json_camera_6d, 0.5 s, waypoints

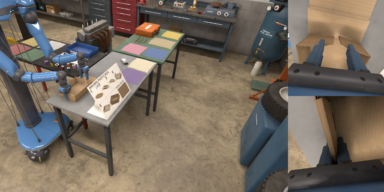R -660 12 1635, -5 78 62, 39 -56 73, 13. L -560 -175 1783, -5 78 62, 92 27 -27, 53. Base. Camera 1093, 6 -78 -62
{"right": {"position": [-0.660, 0.012, 1.635], "rotation": [-0.920, -0.277, 0.279, 0.390, -0.559, 0.732], "gripper": 0.013}, "left": {"position": [-0.560, -0.175, 1.783], "rotation": [0.385, -0.560, 0.734, 0.922, 0.273, -0.275], "gripper": 0.053}, "base": [0.000, 0.000, 0.000]}

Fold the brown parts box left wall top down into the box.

{"right": {"position": [-0.660, 0.016, 1.639], "rotation": [-0.919, -0.284, 0.273, 0.390, -0.558, 0.733], "gripper": 0.028}, "left": {"position": [-0.560, -0.167, 1.788], "rotation": [0.387, -0.555, 0.736, 0.920, 0.286, -0.268], "gripper": 0.056}, "base": [0.000, 0.000, 0.000]}
